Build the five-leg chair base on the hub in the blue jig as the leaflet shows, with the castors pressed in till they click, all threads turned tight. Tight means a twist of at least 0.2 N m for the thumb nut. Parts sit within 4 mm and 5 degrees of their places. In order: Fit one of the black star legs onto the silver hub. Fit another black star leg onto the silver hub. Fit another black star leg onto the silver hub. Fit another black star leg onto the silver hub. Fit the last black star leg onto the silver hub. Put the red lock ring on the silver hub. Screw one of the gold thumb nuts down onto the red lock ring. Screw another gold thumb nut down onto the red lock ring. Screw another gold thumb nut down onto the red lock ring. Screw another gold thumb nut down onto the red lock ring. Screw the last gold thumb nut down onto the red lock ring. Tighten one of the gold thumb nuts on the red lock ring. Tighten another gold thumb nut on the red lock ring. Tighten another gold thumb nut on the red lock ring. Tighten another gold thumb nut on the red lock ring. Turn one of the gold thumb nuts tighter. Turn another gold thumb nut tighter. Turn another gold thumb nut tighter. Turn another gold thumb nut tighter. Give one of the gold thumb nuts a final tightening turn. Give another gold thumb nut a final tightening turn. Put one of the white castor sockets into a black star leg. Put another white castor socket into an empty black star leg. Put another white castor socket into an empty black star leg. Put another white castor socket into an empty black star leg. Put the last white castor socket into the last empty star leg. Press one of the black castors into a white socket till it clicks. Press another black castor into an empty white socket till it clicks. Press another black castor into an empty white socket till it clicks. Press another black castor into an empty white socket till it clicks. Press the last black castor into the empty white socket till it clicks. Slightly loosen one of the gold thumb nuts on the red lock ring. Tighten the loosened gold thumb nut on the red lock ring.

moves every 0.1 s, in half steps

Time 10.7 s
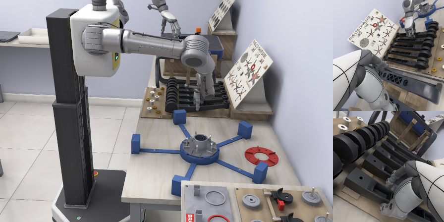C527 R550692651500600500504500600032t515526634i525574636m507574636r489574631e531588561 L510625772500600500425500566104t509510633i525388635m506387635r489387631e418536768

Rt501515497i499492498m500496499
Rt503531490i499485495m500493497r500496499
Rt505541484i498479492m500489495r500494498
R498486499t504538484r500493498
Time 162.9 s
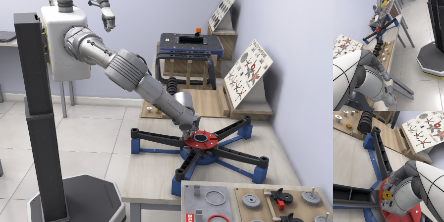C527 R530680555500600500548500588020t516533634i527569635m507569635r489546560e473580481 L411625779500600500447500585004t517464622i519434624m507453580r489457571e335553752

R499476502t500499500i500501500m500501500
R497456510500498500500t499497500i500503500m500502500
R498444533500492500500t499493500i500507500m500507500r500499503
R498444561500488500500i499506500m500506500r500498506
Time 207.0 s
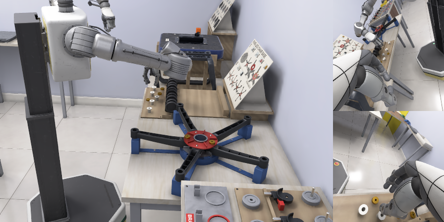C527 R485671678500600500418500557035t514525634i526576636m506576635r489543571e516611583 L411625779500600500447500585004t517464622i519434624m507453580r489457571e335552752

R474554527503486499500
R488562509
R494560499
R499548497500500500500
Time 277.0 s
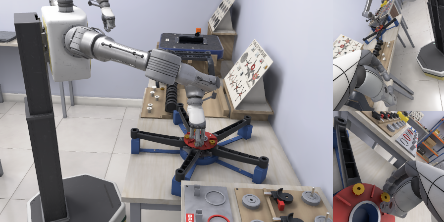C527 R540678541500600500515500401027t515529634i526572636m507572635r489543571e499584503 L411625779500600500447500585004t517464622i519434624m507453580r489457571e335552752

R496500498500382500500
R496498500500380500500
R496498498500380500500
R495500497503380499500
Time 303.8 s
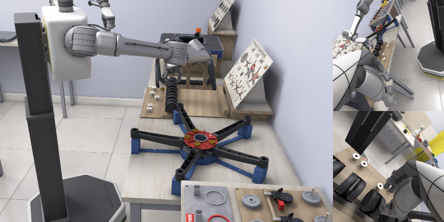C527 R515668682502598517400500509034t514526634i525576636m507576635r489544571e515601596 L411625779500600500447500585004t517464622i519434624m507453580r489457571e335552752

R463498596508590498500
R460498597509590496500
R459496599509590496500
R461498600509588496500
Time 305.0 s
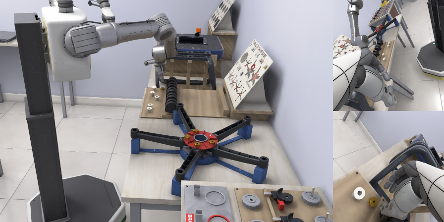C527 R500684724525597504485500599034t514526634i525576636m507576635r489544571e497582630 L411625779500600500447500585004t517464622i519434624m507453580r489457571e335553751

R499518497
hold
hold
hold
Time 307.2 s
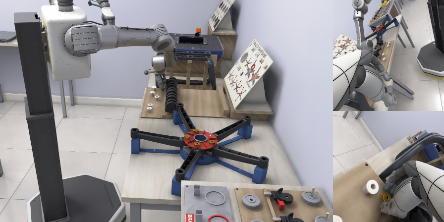C527 R501697724525597504486500599026t515529634i525571635m507572635r489544571e495594630 L411625779500600500447500585004t517464622i519434624m507453580r489457571e335551752

Rt500503500i500495500m500496500
Rt500503500m500496500
Rt500498500i500497500m500501500
Ri500495500m500501500
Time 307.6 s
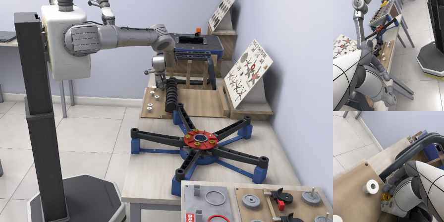C527 R501697724525597504486500599021t515531634i525567635m507569636r489544571e495594630 L411625779500600500447500585004t517464622i519434624m507453580r489457571e335551752

hold
Ri500498500
Rt500505499i500499499m500498499
Rt501509499i499498499m500496499r500500497
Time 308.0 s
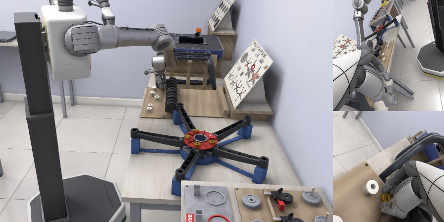C527 R501697724525597504486500599022t515529634i526563635m507570635r489544571e495594630 L411625779500600500447500585004t517464622i519434624m507453580r489457571e335551752

Rt500506499i500499499m500498499
Rt500503500r500500497
R493498496t500503499i500498499m500498499r500500497
R488498498t500504499i499497499m500497499r500500497
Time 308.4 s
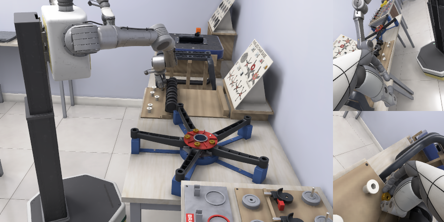C527 R501697724526597504486500599019t515531634i526564635m507569635r489544568e495593630 L411625779500600500447500585004t517464622i519434624m507453580r489457571e335551752

R485498499t500505499r500500497
R486498497t500505499r500501498
R484496496t500505499r500501498
R483496498t500505499
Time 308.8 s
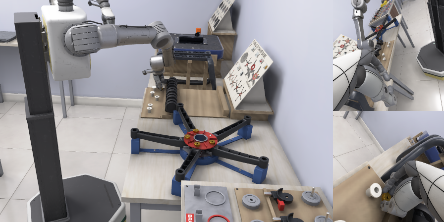C527 R498697724525597504486500599019t515531634i525563635m507569635r489545564e493591633 L411625779500600500447500585004t517464622i519434624m507453580r489457571e335551752

hold
hold
Rt500505499i500498500
Rt499505499
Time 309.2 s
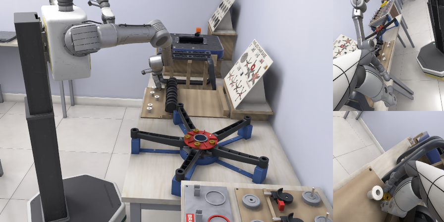C527 R497697724526597504486500599019t515531634i525563635m507569635r489545564e492590634 L411625779500600500447500585004t517464622i519434624m507453580r489457571e335551752

Rt499505499
Rt499505499
R496496495t499505499
R494496494t499505499
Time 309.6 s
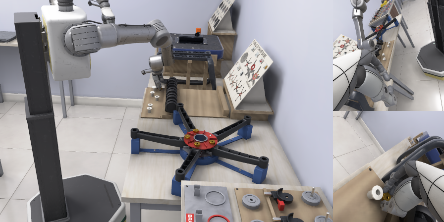C527 R497696724525597504486500599018t515531634i526563635m507569635r489545564e492589634 L411625779500600500447500585004t517464622i519434624m507453580r489457571e335551752

Rt499505499
Rt499505499
Rt499505499
Rt499505499
Rt499503499i500499499m500498499
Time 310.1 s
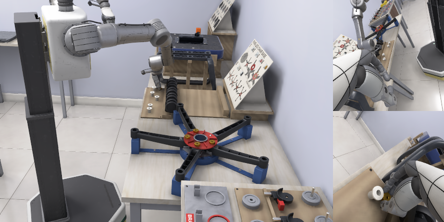C527 R497696724525597504486500599018t515531634i526563635m507569635r489545564e492589634 L411625779500600500447500585004t517464622i519434624m507453580r489457571e335551752

Rt500501500i500499500m500499500
Rt500499500i500501500m500501500
hold
Rt500499500i500502500m500501500
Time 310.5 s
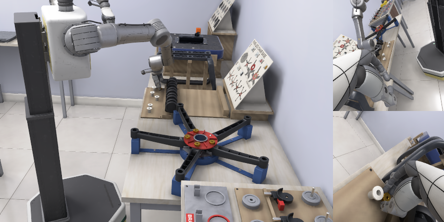C527 R497696724525597504486500599021t515530634i526564635m507570635r489545564e492589634 L411625779500600500447500585004t517464622i519434624m507453580r489457571e335551752

Rt500499500m500502500
Rt499496500i500504500m500504500
Rt499494500i500509500m500506500r500499503
Rt499496500i500510500r500499505
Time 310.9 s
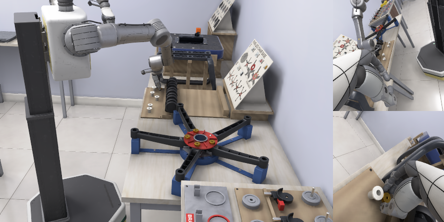C527 R497696724525597504486500599031t514526634i526571635m507575635r489544565e492589634 L411625779500600500447500585004t517464622i519434624m507453580r489457571e335551752

Rt500499500m500502500r500499506
hold
Rr500500503
hold
hold
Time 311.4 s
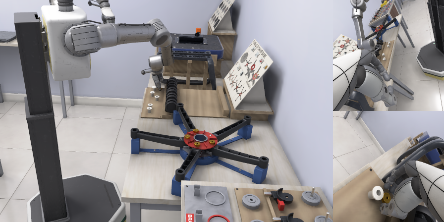C527 R497696724525597504486500599034t514526634i526576635m507576635r489544571e492589634 L411625779500600500447500585004t517464622i519434624m507453580r489457571e335551752

R497498496499500502500
R500498496499500511500
R505496496498500520500
R509498496496500523500
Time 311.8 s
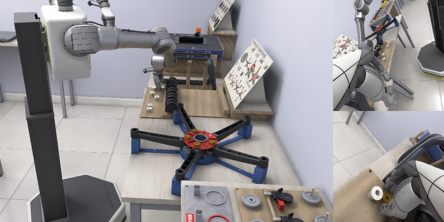C527 R497696724516599502486501599034t514526634i526576635m507576635r489544571e497597628 L411625779500600500447500585004t517464622i519434624m507453580r489457571e335551752

R508500498496500523500
R505500498498500524500
R504498497500500521500
R502498496500500512500
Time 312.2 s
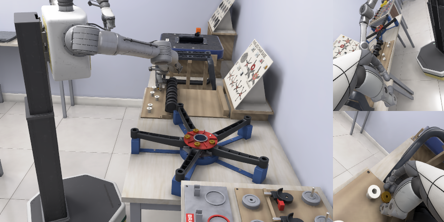C527 R498697724500600500486500599034t514526634i526576635m507576635r489544571e498610622 L411625779500600500447500585004t517464622i519434624m507453580r489457571e335551752

hold
hold
Rt500503500i500498500m500498500
Rt501505500i500495500m500496500
Rt501505500m500496500
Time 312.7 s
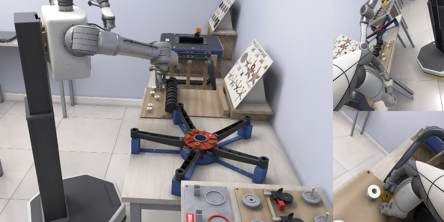C527 R498697724500600500486500599030t515528634i526574635m507574635r489544571e498611621 L411625779500600500447500585004t517464622i519434624m507453580r489457571e335551752

Rt501505500i500495500m500496500
Rt501504500i500495500m500496500
Rt501504500i500495500m500496500
Rt500501500i500495500m500496500
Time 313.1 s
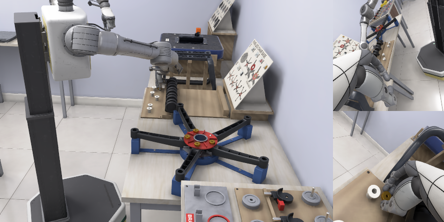C527 R498697724500600500486500599020t516532634i526568636m507570635r489544571e498611621 L411625779500600500447500585004t517464622i519434624m507453580r489457571e335551752

Rt500502500i499499500m500499500
Rt501508498i499497499m500498499r500500499
Rt501514496i499495498m500496498r500500497
R499492497t501515495i499494497m500495497
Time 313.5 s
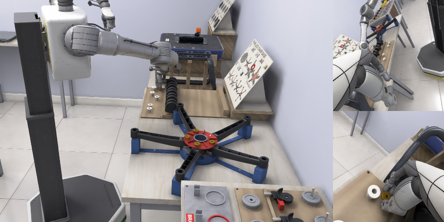C527 R498697724500600500486500599018t516534634i526567636m507569635r489544570e498611621 L411625779500600500447500585004t517464622i519434624m507453580r489457571e335551752

R499470497t501515496i499492498m500493498r500500497
R499446497t501514496r500500497
R497420496t501513496m500492498r500500497
R498404495500498500500t501513496r500500497
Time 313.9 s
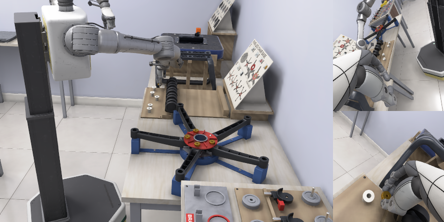C527 R498687724500600500486500599017t516535634i526567636m507569636r489544566e501601621 L411625779500600500447500585004t517464622i519434624m507453580r489457571e335551752

R503400486500490500500t501513496r500501497
R509412466499476502500t501514496r500501497
R521444436499450502500t501514496r500501497
R532472408499426502500t501514496
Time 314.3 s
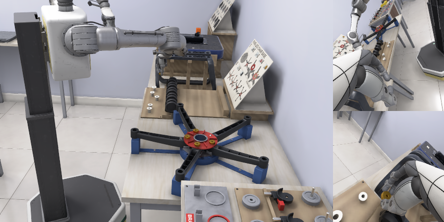C527 R500669717501600500467500594017t516535634i526567636m507569635r489545562e508592613 L411625779500600500447500585004t517464622i519434624m507453580r489457571e335551752

R536492397499416502500t501514496r500501498
R536498394499414502500t501514496
R535500396499414502500t501514496r500502499
R535498396498414504500t501514496
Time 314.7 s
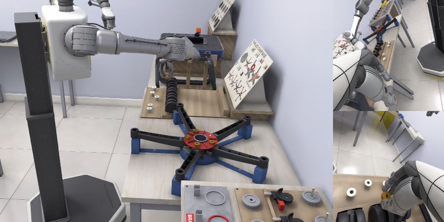C527 R508668696501600501418500557017t516535634i526567636m507568635r489546560e512599603 L411625779500600500447500585004t517464622i519434624m507453580r489457571e335551752

R533500395496412503500t501514496
R534500393497412501500t501514496
R536498394497414501500t501514496
R536498394496414500500t501513496
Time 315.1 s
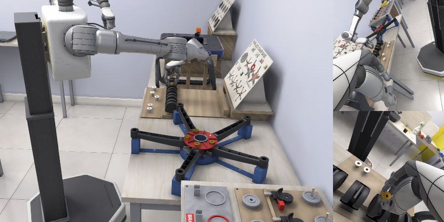C527 R516668674500600502400500497017t516535634i526567636m507568635r489547560e513597601 L411625779500600500447500585004t517464622i519434624m507453580r489457571e335551752

R536500394496414500500t501513496
R535500396496414500500t501513496
R535498396497414501500t501514496
R534498393497414501500t501514496
